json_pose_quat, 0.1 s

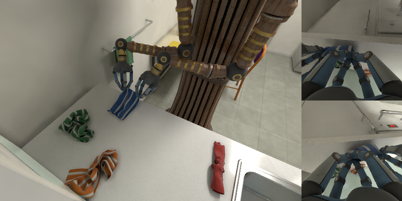R 448 -358 976, 45 37 -81, 39 73 56, 3, tips 0 -9 179, 13 -2 178, 0 13 178, -7 2 180. L 431 -227 976, 54 -23 -81, -58 60 -56, 4, tips 0 11 179, 12 4 176, 0 -12 179, -11 -3 179. Camera 936 250 1701, -53 -40 -75, -61 79 0
{"right": {"position": [0.448, -0.358, 0.976], "rotation": [0.176, 0.262, 0.914, 0.254], "gripper": 0.003, "thumb": [0.000, -0.009, 0.179], "index": [0.013, -0.002, 0.178], "middle": [0.000, 0.013, 0.178], "ring": [-0.007, 0.002, 0.180]}, "left": {"position": [0.431, -0.227, 0.976], "rotation": [0.211, -0.386, 0.869, -0.227], "gripper": 0.004, "thumb": [0.000, 0.011, 0.179], "index": [0.012, 0.004, 0.176], "middle": [0.000, -0.012, 0.179], "ring": [-0.011, -0.003, 0.179]}}

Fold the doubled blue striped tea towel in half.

{"right": {"position": [0.441, -0.359, 0.969], "rotation": [0.183, 0.261, 0.912, 0.259], "gripper": 0.000, "thumb": [0.000, 0.005, 0.169], "index": [-0.006, 0.000, 0.166], "middle": [0.000, -0.007, 0.166], "ring": [0.017, 0.000, 0.163]}, "left": {"position": [0.423, -0.227, 0.969], "rotation": [0.216, -0.383, 0.868, -0.231], "gripper": 0.000, "thumb": [0.000, -0.004, 0.169], "index": [-0.004, 0.000, 0.166], "middle": [0.000, 0.010, 0.165], "ring": [0.014, 0.000, 0.164]}}
